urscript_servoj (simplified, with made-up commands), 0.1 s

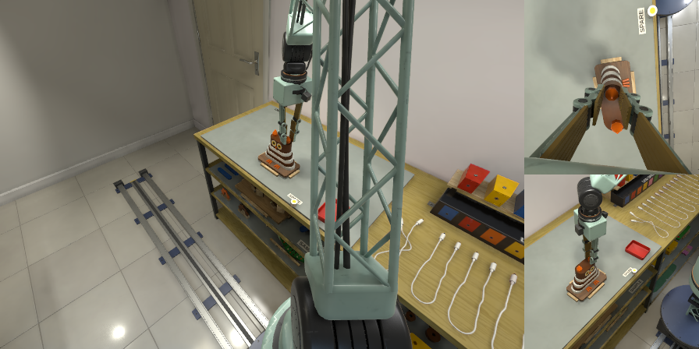R joints 42 31 109 0 40 154, 559 -477 185, 0 0 -100, 28 96 0, 31. Torso joints 92. Camera 41 154 727, 53 -50 -68, -68 -73 0
servoj([0.7346, 0.5440, 1.8939, 0.0022, 0.7064, 2.6941])
rq_move(210)
set_torso([0.092])

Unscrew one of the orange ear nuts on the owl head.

rq_move(229)
